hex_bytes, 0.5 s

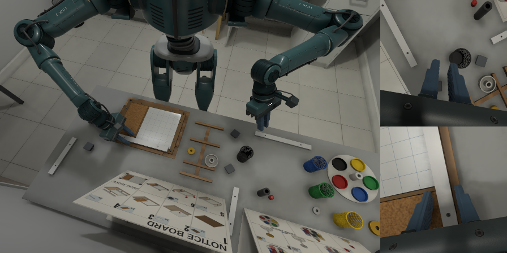R -263 740 317, 42 90 -12, -27 0 -96, 34. L 265 571 296, 24 91 -34, -82 1 -57, 14. Base. Camera 775, 1 89 45, 100 -1 0

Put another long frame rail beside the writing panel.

73C80250969F7FDACAB178A7482B919887F24B89B1800800800
